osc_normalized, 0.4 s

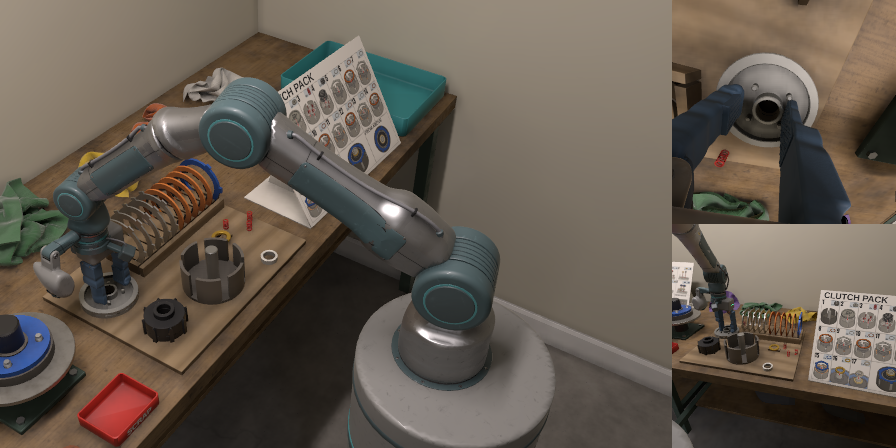R 606 334 35, -1 3 -100, -25 97 3, 45. Base. Camera -407 745 1108, 52 -55 -65, -69 -72 5

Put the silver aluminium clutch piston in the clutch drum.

[0.000, -0.008, -0.001, -0.002, 0.003, -0.014, 0.43, 0.000, 0.000, 0.000]
